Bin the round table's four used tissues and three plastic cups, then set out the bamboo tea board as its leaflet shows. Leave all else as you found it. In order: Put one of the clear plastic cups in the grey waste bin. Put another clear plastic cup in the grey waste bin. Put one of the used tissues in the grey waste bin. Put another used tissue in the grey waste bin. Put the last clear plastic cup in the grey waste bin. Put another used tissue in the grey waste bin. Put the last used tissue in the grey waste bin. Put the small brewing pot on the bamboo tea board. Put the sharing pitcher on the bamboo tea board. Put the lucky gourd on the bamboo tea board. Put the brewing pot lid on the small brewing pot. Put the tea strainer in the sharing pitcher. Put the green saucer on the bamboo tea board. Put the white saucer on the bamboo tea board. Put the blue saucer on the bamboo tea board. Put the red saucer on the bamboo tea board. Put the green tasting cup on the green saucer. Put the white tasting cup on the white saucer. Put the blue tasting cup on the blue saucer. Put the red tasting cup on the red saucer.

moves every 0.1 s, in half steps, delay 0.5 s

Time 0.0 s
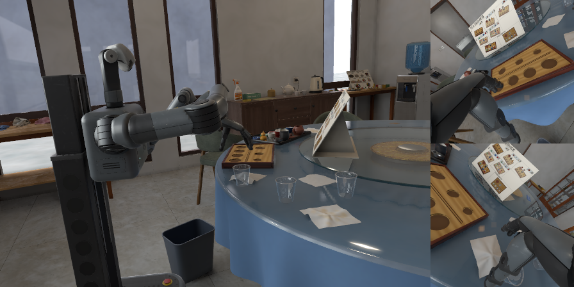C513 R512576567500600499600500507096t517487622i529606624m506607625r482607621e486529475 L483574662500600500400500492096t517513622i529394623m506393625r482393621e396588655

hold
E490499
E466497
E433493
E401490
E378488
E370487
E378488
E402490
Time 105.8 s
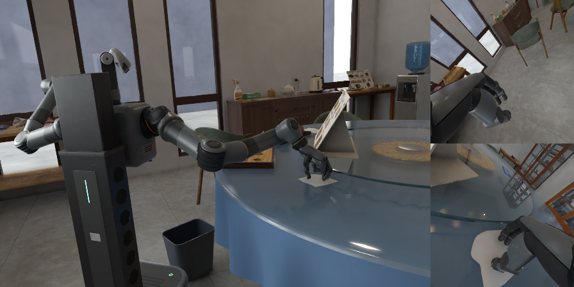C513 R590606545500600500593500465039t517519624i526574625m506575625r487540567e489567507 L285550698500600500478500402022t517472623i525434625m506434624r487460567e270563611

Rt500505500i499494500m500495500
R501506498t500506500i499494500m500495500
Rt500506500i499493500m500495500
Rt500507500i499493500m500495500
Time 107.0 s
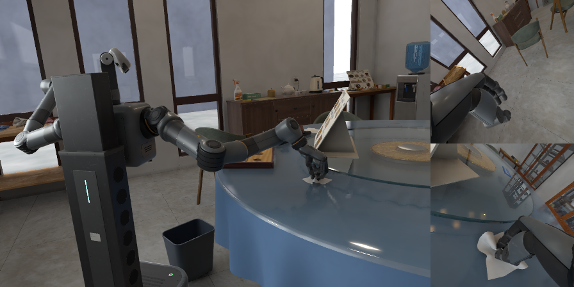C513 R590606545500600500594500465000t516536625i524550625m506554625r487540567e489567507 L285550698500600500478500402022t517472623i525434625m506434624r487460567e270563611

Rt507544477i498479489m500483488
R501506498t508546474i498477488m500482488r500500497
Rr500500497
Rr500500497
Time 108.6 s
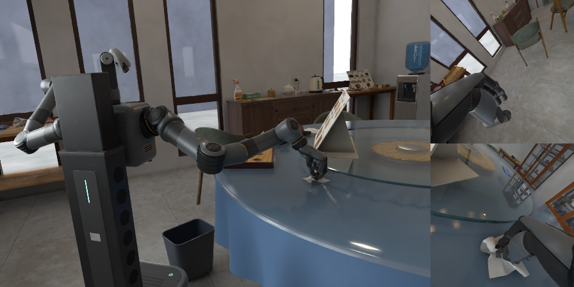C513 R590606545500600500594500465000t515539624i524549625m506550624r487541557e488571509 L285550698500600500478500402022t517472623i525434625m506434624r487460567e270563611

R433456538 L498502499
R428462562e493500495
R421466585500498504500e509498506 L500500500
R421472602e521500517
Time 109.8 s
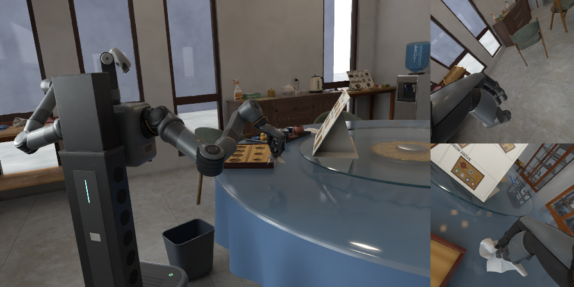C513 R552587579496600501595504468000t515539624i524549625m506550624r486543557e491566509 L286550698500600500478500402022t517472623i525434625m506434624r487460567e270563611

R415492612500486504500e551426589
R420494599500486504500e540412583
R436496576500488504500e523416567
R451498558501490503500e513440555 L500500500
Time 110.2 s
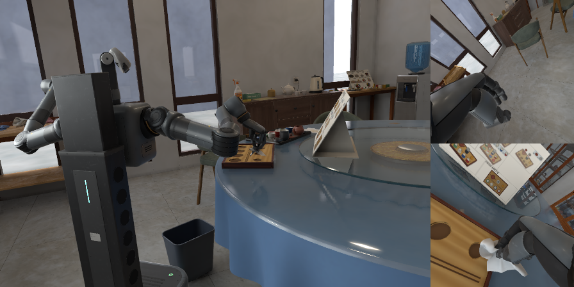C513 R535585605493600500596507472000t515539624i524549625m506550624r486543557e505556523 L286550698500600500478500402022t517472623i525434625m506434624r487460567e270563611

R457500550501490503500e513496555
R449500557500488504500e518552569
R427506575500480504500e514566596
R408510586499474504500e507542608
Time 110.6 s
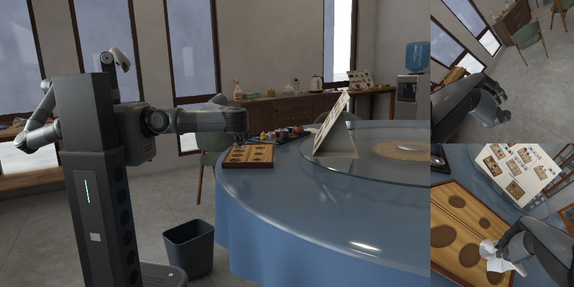C513 R518585626491600498598509481000t515539624i524549625m506550624r486543557e514538541 L285550698500600500478500402022t517472623i525434625m506434624r487460567e270563611

R394518589499470502500e497520615 L497500501
R393532585500468500500e487514613
R399550576501470496500t509543475e478528605
R402566569502474494500e472524597
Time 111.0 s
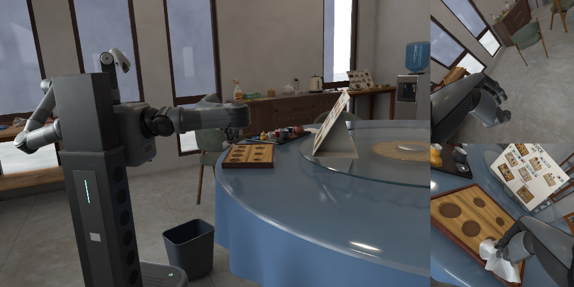C513 R506585639489599497599511491000t515539624i524549625m506550624r486543557e517545557 L286550698500600500478500402022t517472623i525434625m506434624r487460567e270563611

R409584561504476491500e469506589
R417596553507478488500e464494585 L500500500
R424606545508482486500e455514581
R431612537508484486500e446544571
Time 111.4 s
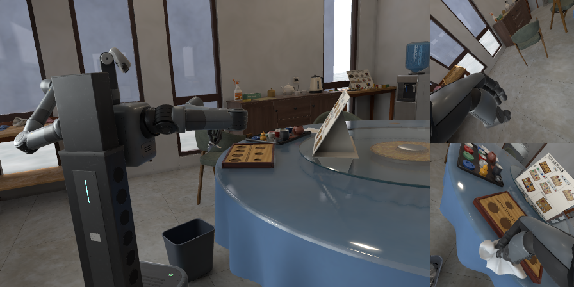C513 R483592657492599493599509514000t514539624i524549624m506550624r486543557e514550582 L285550698500600500478500402022t517472623i525434625m506434624r487460567e270563611

R435620532508484486500e442558559
R440626528506484485500e434566551
R446628522505484487500e435566539
R452630518506484491500e438564527
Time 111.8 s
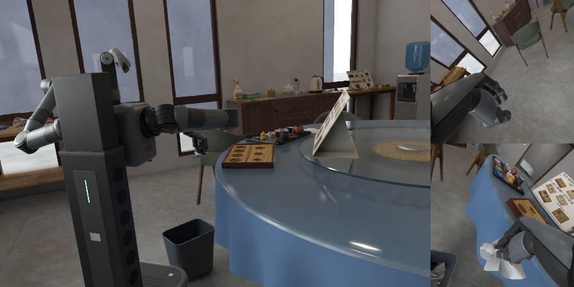C513 R465612669503600495595499530000t514539624i524548624m506550624r486543557e506552602 L285550698500600500478500402022t517472623i525434625m506434624r487460567e270563611

R457634515503482497500
R463636511502478501500
R469638507502478505500
R475636503501478509500
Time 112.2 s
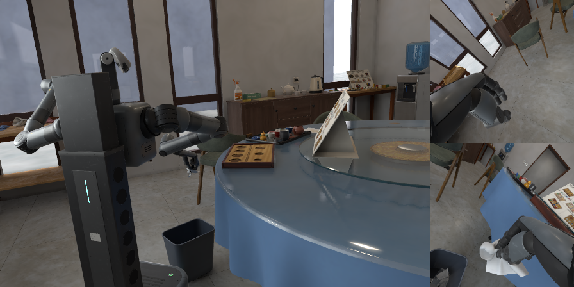C513 R452638676515599500590487541000t514539624i524548624m506550624r486543557e492565614 L285550698500600500478500402022t517472623i525434625m506434624r487460567e270563611

R481634499499476513500e457552483
R486630497499476514500e458548481
R490618494499478514500e461546478
R494602493499480514500e465542475
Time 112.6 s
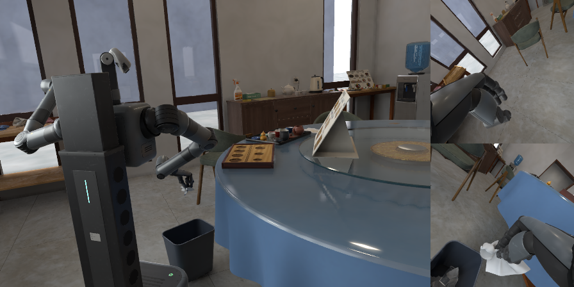C513 R443667679516599504582485555000t514539624i524548624m506550624r486543557e478579616 L285550698500600500478500402022t517472623i525434625m506434624r487460567e270563611

R498584493501482513500e468536477
R499570491499486513500
R501558492500490511500
R503542493499492508500
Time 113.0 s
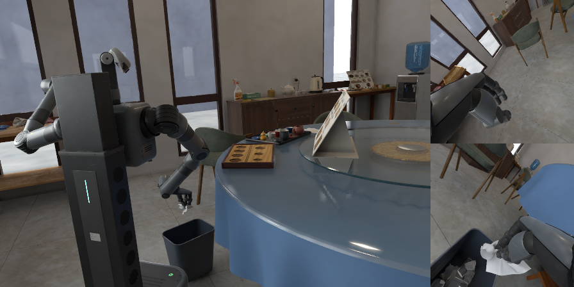C513 R439694679507600505572492568000t514539624i524547624m506550624r486543557e468590613 L285550698500600500478500402022t517472623i525434625m506434624r487460567e270563611

R502522494500496504500
hold
hold
hold
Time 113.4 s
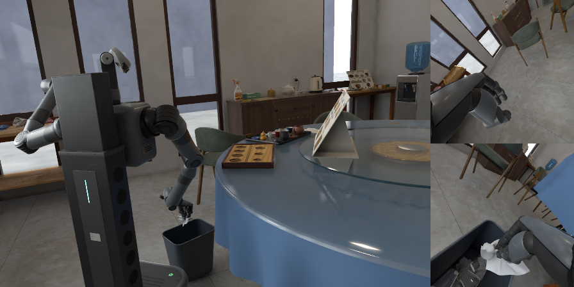C513 R437708679499600505565497576000t513539624i523547624m506551624r486543557e462595610 L285550698500600500478500402022t517472623i525434625m506434624r487460567e270563611

hold
hold
R501502498
hold
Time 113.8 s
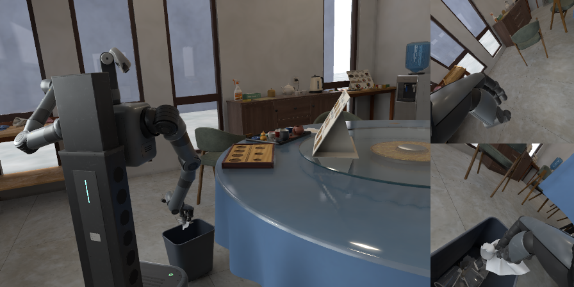C513 R437712678497600505563498577000t513539624i523547624m506551624r486543557e459598607 L285550698500600500478500402022t517472623i525434625m506434624r487460567e270563611

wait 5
Rt508537481i499484492m500486491r500499501
Rt505515493i500500499m500499497r500499505
Rt504494499i501515501m500512500r500496507
Rt503488500i502517502m500515501r500498507
Rt503485500i502518500m500515501r500499505
Rt501491501i501509500m500506501r500501503
Rt500497500i500502499
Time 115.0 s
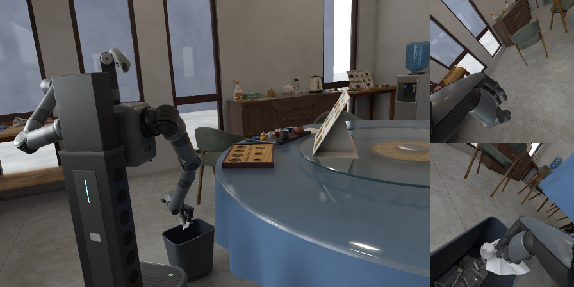C513 R438712678497600505563498577000t513539624i523547624m506551624r486543557e459598607 L285550698500600500478500402022t517472623i525434625m506434624r487460567e270563611

Rt500499500i500500499r500500501
R500482500t500494500i501505500m500506500
R501458503t500492500i501508500m500508499
R502434505502502501500e560458522
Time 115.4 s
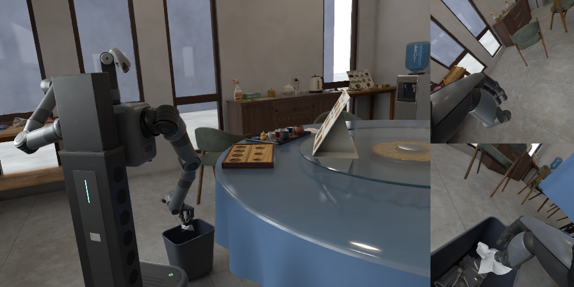C513 R438712678497600505563498577022t517528623i525566625m506567624r487540565e459598607 L285550698500600500478500402022t517472623i525434625m506434624r487460567e270563611

R500418504m500503500e566448524
R500402504502502501500e567442520
R500384504e569436517
R500372504502504501500e566428513
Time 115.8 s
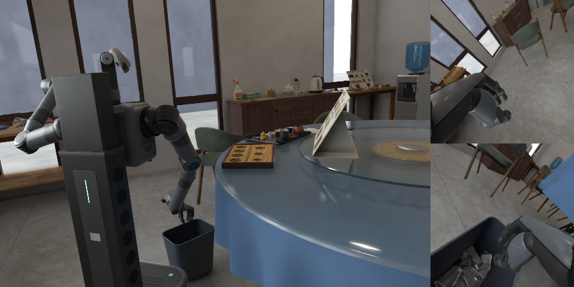C513 R437709678497600505563498577030t517524623i526570624m506570625r487540567e464595608 L285550698500600500478500402022t517472623i525434625m506434624r487460567e270563611

R500366504e558428510
R500364504500504500500e552430505
R500362504500504500500e544430502
R500364504502504501500e538430502
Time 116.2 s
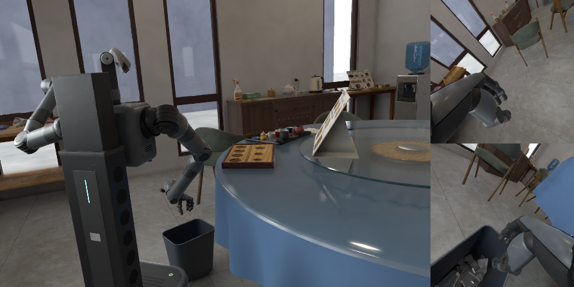C513 R438693679496600507564497577039t517519623i526575624m506575624r487540567e475587612 L285550698500600500478500402022t517472623i525434625m506434624r487460567e270563611

R500366504502504501500e532432500
R501366503500506500500e526434500
R501362503498506499500e522434498
R500362500497508501500e515434500
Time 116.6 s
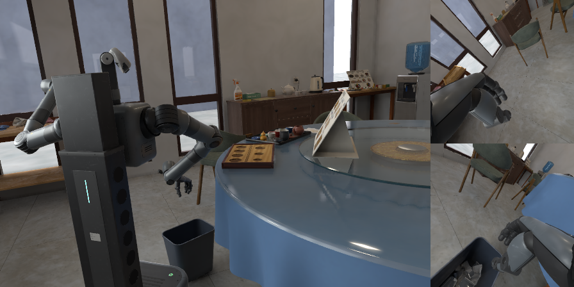C513 R438660680496600509567496575039t517519623i526575624m506575625r487540567e491567614 L285550698500600500478500402022t517472623i525434625m506434624r487460567e270563611

R499364497496510500500e514436497
R499366497494508500500e506434502
R500370500492504499500
R500382506491494496500
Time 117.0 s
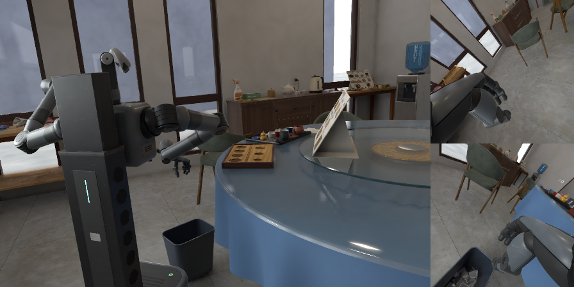C513 R438631680496599510569496572039t517519623i526575624m506575625r487540567e497553613 L285550698500600500478500402022t517472623i525434625m506434624r487460567e270563611

R499394513490484494500
R496412516491474494500
R492428516493466495500e501458492
R490446515497464497500
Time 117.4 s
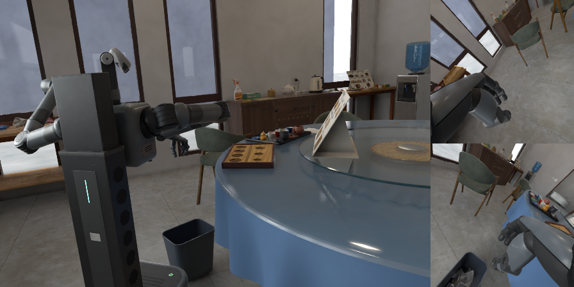C513 R438601680496600508573498568039t517519623i526575624m506575625r487540567e500539612 L285550698500600500478500402022t517472623i525434625m506434624r487460567e270563611

R490462515500470500500
R496478511500482500500
hold
hold
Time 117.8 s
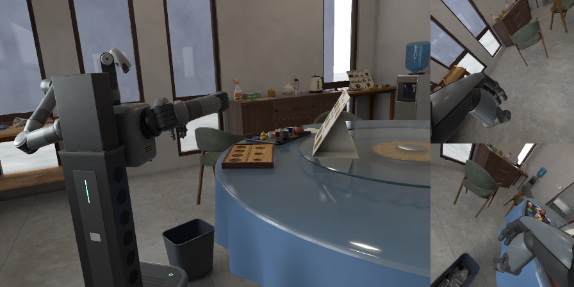C513 R438580682499600501562500578039t517519623i526575624m506575625r487540567e500529611 L285550698500600500478500402022t517472623i525434625m506434624r487460567e270563611

hold
R498500499 B499500501
B498500506
L499500497 B497500517
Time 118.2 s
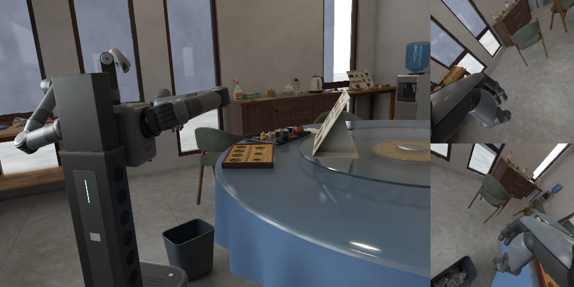C513 R436573685501600500547500588039t517519623i526575624m506575625r487540567e500526610 L285550698500600500478500402022t517472623i525434625m506434624r487460567e270563611

L499500497 B495500531
R496500500500498500500 L496500498 B493500543
L495500498 B492500553
L497500496 B490499562
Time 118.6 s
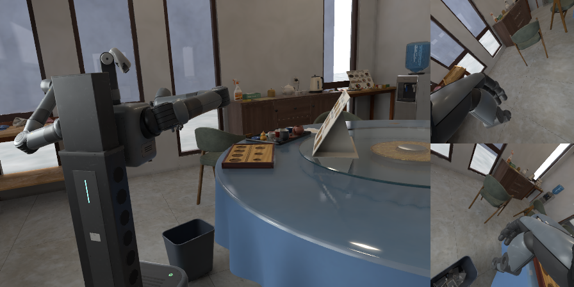C513 R435573685500600500547500588039t517519623i526575624m506575625r487540567e500527610 L285550698500600500478500402022t517472623i525434625m506434624r487460567e270563610

L499500497 B489499569
B487499576
R498498499 B487499581
B486499585
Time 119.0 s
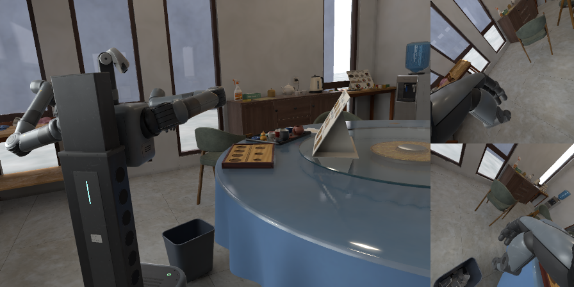C513 R424573687500600500538500592039t517519623i526575624m506575625r487540567e496527616 L273550686500600500487500401022t517472623i525434625m506434624r487460567e266563601

B486499587
B485499586
L501498499 B485499585
B486499582
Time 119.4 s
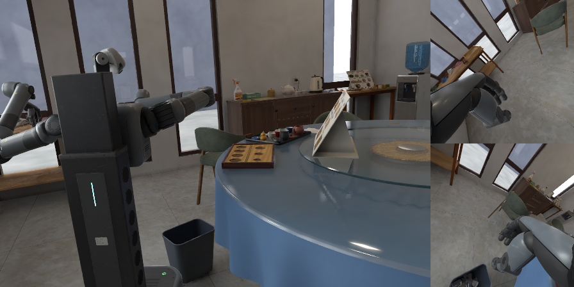C513 R394573687500600500517500599039t517519623i526575624m506575625r487540567e478527636 L247550652500600500509500400022t517472623i525434625m506434624r487460567e259564565

B487499576
B488499569
B489499561
B491499552
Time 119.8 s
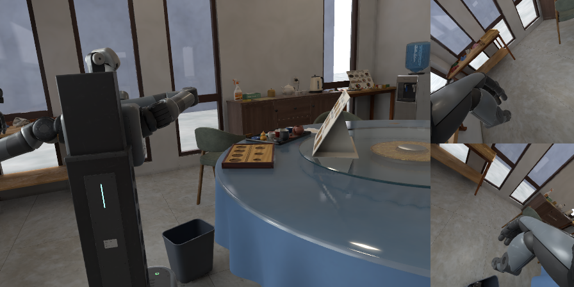C513 R362573680500600500493500600039t517519623i526575624m506575625r487540567e456527650 L228550611500600500533500405022t517472623i525434625m506434624r487460567e261564529

L501500502 B493499541
R503502501 L502500504 B495499529
R503502503 B496499517
R503500503 L502498506 B499500506
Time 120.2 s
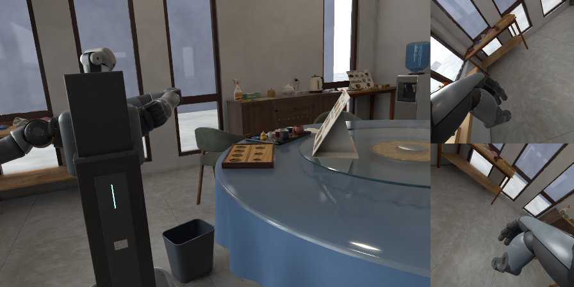C513 R338573668500600500473500596039t517519623i526575624m506575625r487540567e436527658 L220550573500600500551500414022t517472623i525434625m506434624r487460567e269564500

L501498504 B508500503
B523500508
B537500515
B548500519
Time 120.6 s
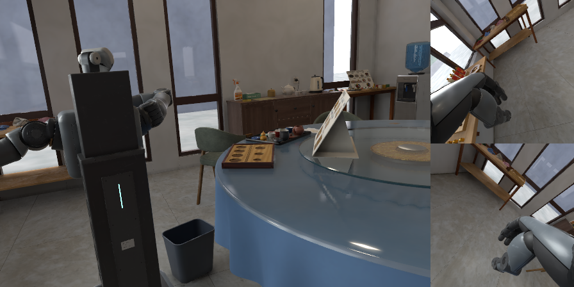C513 R327573660500600500464500593039t517519623i526575624m506575625r487540567e426527660 L219550555500600500559500419022t517472623i525434625m506434624r487460567e275564487

R497504505 B555500522
L500500500 B559500526
B558501528
R498500499 B552501527
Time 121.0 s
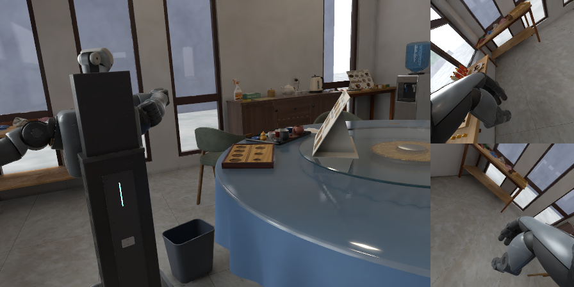C513 R319572665500600501460499592039t517519623i526575624m506575625r487540567e418527669 L215550557500600500562500422022t517472623i525434625m506434624r487460567e272564491

B542500521
B530500513
R506496499 L506496499 B515500508
B505499503
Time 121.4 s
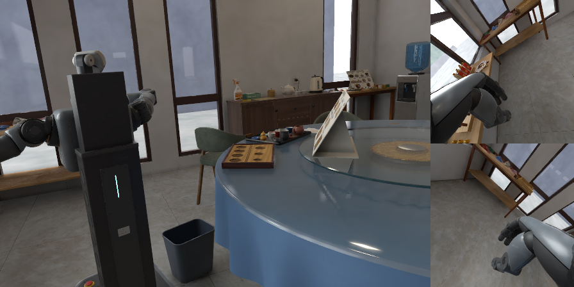C513 R300573680500600500454500589039t517519623i526575624m506575625r487540567e401527686 L202550565500600500567500426022t517472623i525434625m506434624r487460567e265564501

R505496495 B503499497
B507499492
L496502503 B512499487
B516499483
